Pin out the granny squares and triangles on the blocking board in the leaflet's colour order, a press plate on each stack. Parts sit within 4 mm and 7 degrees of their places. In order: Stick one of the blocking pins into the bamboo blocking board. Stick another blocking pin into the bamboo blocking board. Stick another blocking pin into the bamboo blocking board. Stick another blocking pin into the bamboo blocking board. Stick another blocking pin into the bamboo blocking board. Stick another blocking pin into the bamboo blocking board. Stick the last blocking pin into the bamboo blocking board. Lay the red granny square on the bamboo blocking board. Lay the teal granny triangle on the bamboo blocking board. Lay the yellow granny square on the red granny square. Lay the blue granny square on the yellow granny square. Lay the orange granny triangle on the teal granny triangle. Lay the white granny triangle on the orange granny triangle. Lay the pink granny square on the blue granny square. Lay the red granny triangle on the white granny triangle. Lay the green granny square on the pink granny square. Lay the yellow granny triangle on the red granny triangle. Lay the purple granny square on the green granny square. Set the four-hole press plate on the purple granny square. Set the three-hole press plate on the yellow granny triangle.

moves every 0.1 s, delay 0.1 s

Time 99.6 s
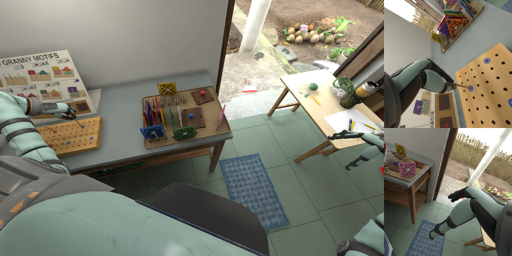C558 R611611292458591500501500600081t513490603i518589604m503590605e592614225 L366628343489598517416500446000t513468605i514454606m506463557e395604274 E520554

L500502500
hold
hold
hold
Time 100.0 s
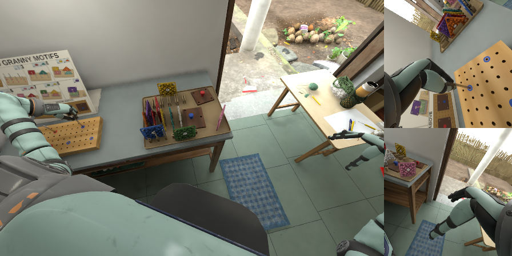C558 R611611292458591500501500600081t513490603i518589604m503590605e592614225 L366630344489598517416500446000t513468605i514454606m506463557e396605275 E520554

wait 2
L499503498
L498507497
L497506497
L497505497
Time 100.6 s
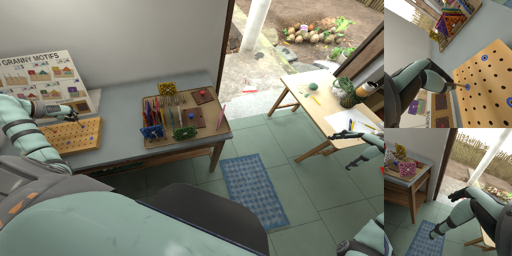C558 R611611292458591500501500600081t513490603i518589604m503590605e592614225 L365632343489598517416500446000t513468605i514454606m506463557e396605275 E520554

L498504497
L499502498
hold
L500499499
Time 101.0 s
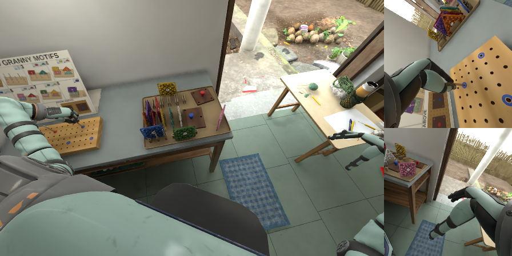C558 R611611292458591500501500600081t513490603i518589604m503590605e592614225 L364634343489598517416500446000t513468605i514454606m506463557e396605275 E520554

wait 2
Lt501495499i500505498m500500499
Lt500498500i500502500m500500499
Lt500501500i500499500m500500501
Li500499500m500500501
Lt500502500i500498500
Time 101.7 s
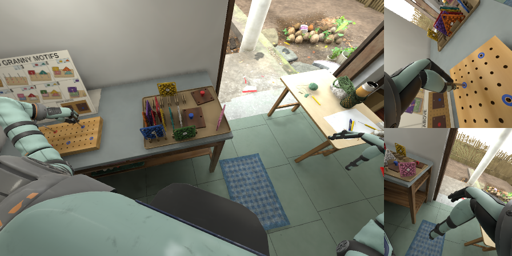C558 R611611292458591500501500600081t513490603i518589604m503590605e592614225 L364634343489598517416500446000t513469605i513453606m506463557e396605275 E520554

Lt500503500i500497500
Lt500506499i499494499
Lt500504499m500500502
Li499497499m500501503
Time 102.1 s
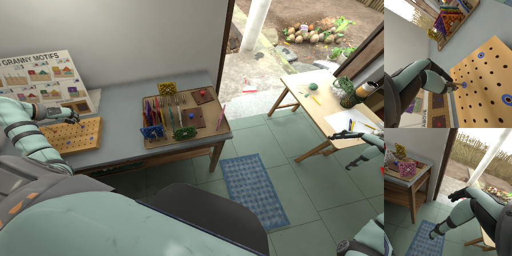C558 R611611292458591500501500600081t513490603i518589604m503590605e592614225 L364634343489598517416500446004t513473605i513449606m506463558e397605275 E520554

Li500499500
Lm500500502
L501494498m500500502
L501490498
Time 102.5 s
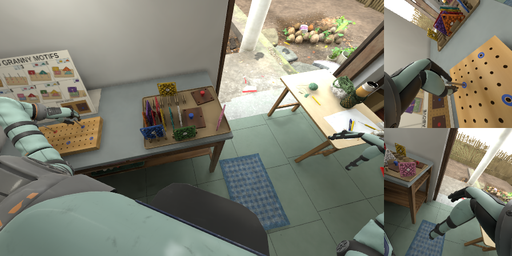C558 R611611292458591500501500600081t513490603i518589604m503590605e592614225 L364634343489598517416500446006t513474604i513447605m506464561e396605275 E520554

L501486498
L501482498499500500500e496496500
L503478498499501500500
L507476498499502500500
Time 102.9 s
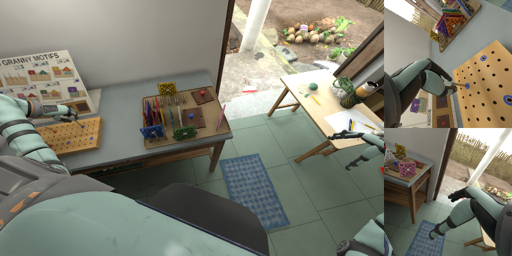C558 R611611292458591500501500600081t513490603i518589604m503590605e592614225 L365628342489598516416499446006t513474604i513447605m506464562e394604274 E520554

L521476497498505500500
L536477495497508500500
L548482493497509499500e497502486
L557487492497509498500e501504488
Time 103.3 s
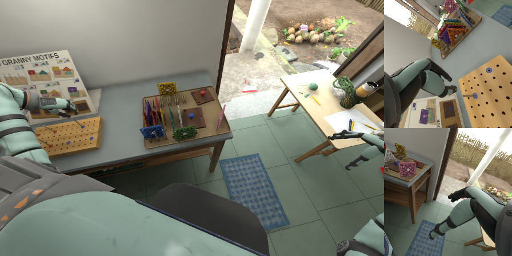C558 R611611292458591500501500600081t513490603i518589604m503590605e593614225 L376618341489598514412496453006t513474604i513447605m506464562e391603269 E520554

L561491492496509498500e501504490
L562493491496509498500e502504494
L562496491497509498500e505505498
L562498492497509497500e507505502
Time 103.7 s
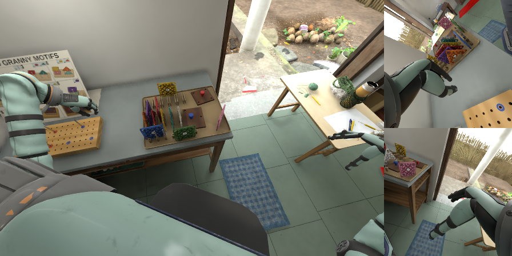C558 R611611292458591500501500600081t513490603i518589604m503590605e592614225 L403615337491599510406495466006t513474604i513447605m506464562e392605265 E520554

L562499492497509497500e510506507
L562501491497509498500e513508510
L562503491497509497500e516510513
L562505492497509497500e520511515
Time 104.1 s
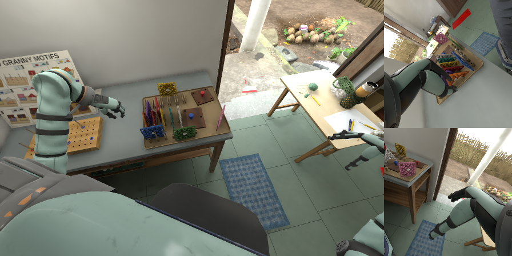C558 R611611292458591500501500600081t513490603i518589604m503590605e592614225 L430616334493600506402495479006t513474604i513447605m506464562e397608269 E520554

L561508492497509497500e524512516
L558511492497509497500e528513514
L549514493497509497500e530514509
L538516495498508497500e529513504
